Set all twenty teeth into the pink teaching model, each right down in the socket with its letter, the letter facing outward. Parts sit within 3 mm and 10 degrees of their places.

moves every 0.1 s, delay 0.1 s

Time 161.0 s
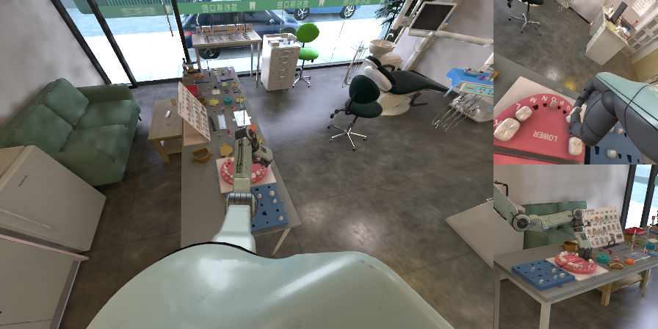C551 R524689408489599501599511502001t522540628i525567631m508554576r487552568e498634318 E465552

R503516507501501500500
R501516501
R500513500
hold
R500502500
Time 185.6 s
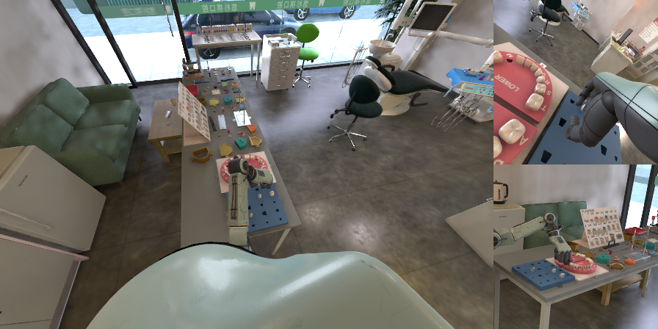C551 R521694372498600501597502524013t522533629i523579631m508553589r487548580e495658278 E465552

R498514474499506498500
R499517482499504499500
R500518491
R500518498
R500515500
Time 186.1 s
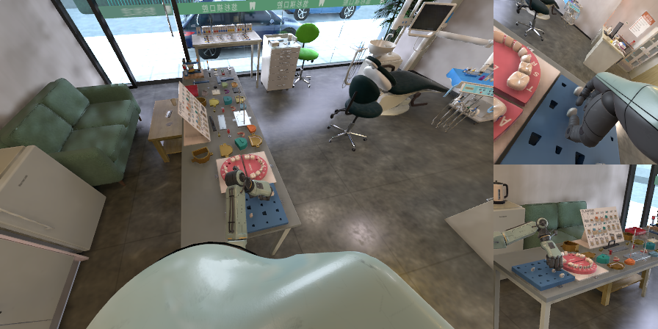C551 R521702362500600501599500517013t522533629i523579631m508553589r487548580e494661268 E465552

R500511500
R500506499
hold
hold
hold
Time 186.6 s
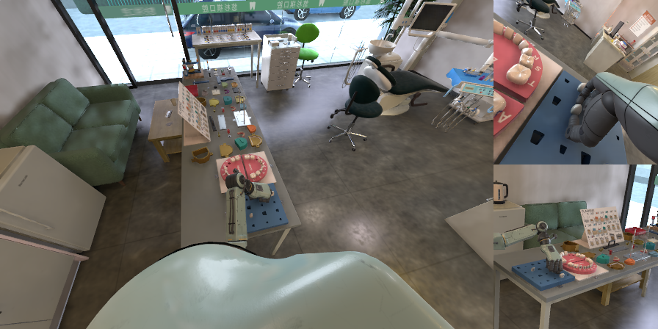C551 R521706362500600500599500517013t522533629i523579630m508553589r487548580e494661267 E465552

Rt500501500i500499500
R500500501t500505500i500495500
hold
Ri500495500
Rt500502500i501495500
Ri501495500
Rt500498500i500499500
